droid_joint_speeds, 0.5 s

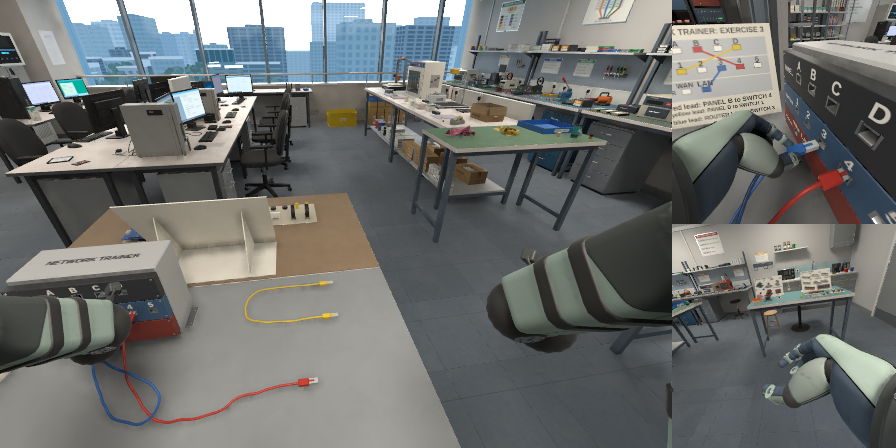R joints 157 8 -7 131 53 18 117, 450 -466 1127, 77 -31 -56, -38 -93 -1, 19, tips 13 17 104, 13 61 105, 5 36 62, -8 34 56. L joints 126 12 2 91 39 14 90, 631 410 1002, 72 2 -70, 5 -100 3, 3, tips 14 -29 104, 14 -50 105, 6 -38 52, -8 -36 47. Torso joints 760. Base. Camera 143 -15 1517, 84 -15 -52, -17 -99 0

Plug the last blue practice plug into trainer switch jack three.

[-0.01, 0.00, 0.00, -0.01, 0.00, 0.00, 0.00, 0.76, 0.000, 0.000, 0.000, 0.000, 0.000, 0.000, 0.000, 0.000, 0.000, 0.000, 0.000, 0.000, -0.08, -0.02, 0.01, -0.17, -0.02, -0.07, -0.04, 1.00, 0.000, 0.000, 0.000, 0.000, 0.000, 0.000, 0.000, 0.000, 0.000, 0.000, 0.000, 0.000, 0.000, 0.000, 0.000, 0.000]
